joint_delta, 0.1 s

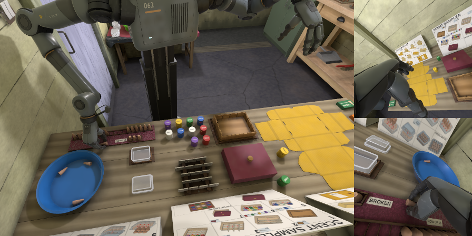R joints -46 73 -20 120 -2 -33 97, 285 -404 841, -8 19 -98, 86 -49 -17, 7, tips 17 30 124, 25 64 125, 6 43 71, -13 40 63. L joints -25 59 57 126 -107 92 -167, 371 420 1226, 1 0 -100, -98 -17 -1, 96, tips 17 13 122, 29 -106 123, 6 -107 125, -18 -107 121. Torso joints 789. Base. Camera 796 -207 1551, -59 21 -78, 35 94 -1

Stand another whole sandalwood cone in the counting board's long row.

R503525501497553521499501t500499500i500500500m500500503r500500503 L499498502500501500498500 B500500500
